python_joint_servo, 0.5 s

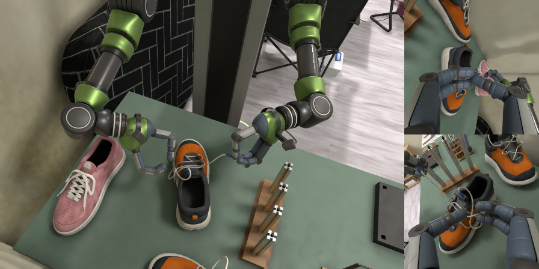R joints 6 8 68 66 -110 13, 495 -56 148, 28 77 -58, 85 -48 -23, 13, tips 0 -16 129, 12 15 130, -12 14 131. L joints 12 -19 92 105 -71 48, 464 103 190, 67 -56 -49, 9 -60 80, 0, tips 0 7 129, 12 -4 131, -12 -6 131. Torso joints 803. Base. Camera 810 71 790, -55 -8 -83, -22 98 4
right.servo_j([0.098, 0.141, 1.192, 1.150, -1.915, 0.231])
right.gripper.move(0.013)
right.move_thumb(0.000, -0.016, 0.129)
right.move_index(0.012, 0.015, 0.130)
right.move_middle(-0.012, 0.014, 0.131)
left.servo_j([0.209, -0.328, 1.608, 1.833, -1.231, 0.840])
left.gripper.move(0.000)
left.move_thumb(0.000, 0.007, 0.129)
left.move_index(0.012, -0.004, 0.131)
left.move_middle(-0.012, -0.006, 0.131)
torso.move(0.803)
base.move(0.000, 0.000, 0.000)

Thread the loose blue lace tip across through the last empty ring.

right.servo_j([0.095, 0.270, 0.832, 1.343, -1.863, 0.410])
right.move_thumb(0.000, -0.016, 0.130)
left.servo_j([0.210, -0.329, 1.608, 1.833, -1.231, 0.840])
left.move_thumb(0.000, 0.005, 0.128)
left.move_middle(-0.012, -0.003, 0.129)
